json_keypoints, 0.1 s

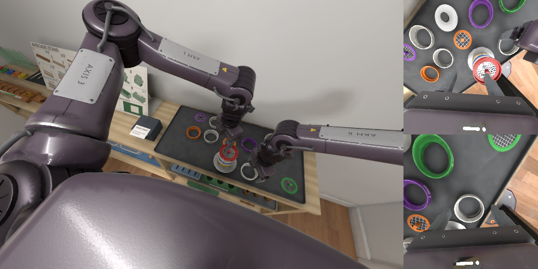R 388 -136 59, 0 0 -100, -87 -50 0, 95. L 434 32 168, 0 0 -100, -71 -71 0, 64. Base. Camera 121 22 672, 50 19 -84, 35 -94 0
{"right": {"points": [388.6, -135.5, 179.4, 438.3, -107.1, 59.2, 338.5, -164.2, 59.5]}, "left": {"points": [434.2, 31.8, 287.6, 404.3, 2.0, 167.7, 463.7, 61.3, 167.5]}, "base": [0.0, 0.0, 0.000]}

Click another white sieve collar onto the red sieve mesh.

{"right": {"points": [388.2, -124.4, 159.0, 438.0, -96.2, 38.9, 338.2, -153.2, 39.1]}, "left": {"points": [468.4, 66.2, 287.0, 427.5, 25.8, 167.0, 508.7, 106.9, 166.9]}}
